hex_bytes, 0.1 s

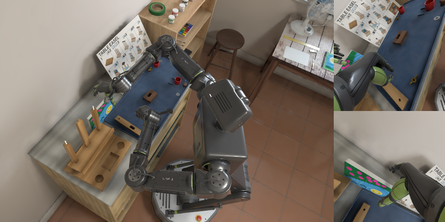R -223 1114 769, -6 100 2, -87 -6 48, 96, tips 15 -12 123, 23 105 124, 6 106 125, -10 40 66, -22 39 59. L 1 1199 706, -1 100 1, 40 1 -92, 0, tips 12 -37 123, 20 -54 127, 7 -44 74, -10 -40 66, -21 -39 60. Base. Camera 1276, 8 84 54, 100 -10 0

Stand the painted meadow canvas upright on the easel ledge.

82780083D80080080040180080D8008007F08008007E7801800800800800800800800800800800800800FFF80A7F47F98008407EE800800800800800800800800800800800800
